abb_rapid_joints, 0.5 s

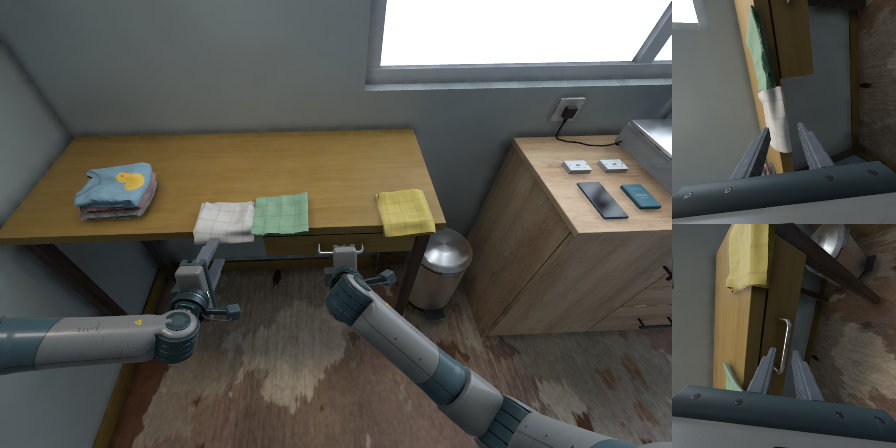R joints 15 10 -47 107 -21 -75 -40, 621 -42 797, 79 0 -61, -61 0 -79, 30. L joints 50 51 -102 117 -31 -72 19, 618 264 842, 94 0 -34, -34 0 -94, 51. Torso joints 767. Base. Head -3 49. Camera 132 -2 1489, 66 -3 -75, -5 -100 0
T_ROB_R: MoveAbsJ [14.9,10.2,-46.8,107.0,-21.2,-74.6,-40.1], vmax, fine, tool0;
T_ROB_R: g_MoveTo 29.6;
T_ROB_L: MoveAbsJ [49.6,51.0,-101.8,116.7,-31.3,-72.2,18.9], vmax, fine, tool0;
T_ROB_L: g_MoveTo 50.9;
Set_torso [767.1];
Set_base [0.0,0.0,0.0];
Set_head [-2.9,48.7];

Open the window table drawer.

T_ROB_R: MoveAbsJ [16.0,9.9,-46.4,103.2,-20.7,-71.8,-39.4], vmax, fine, tool0;
T_ROB_L: MoveAbsJ [49.6,51.0,-101.8,116.6,-31.4,-72.1,19.0], vmax, fine, tool0;
Set_base [-0.1,0.0,0.0];
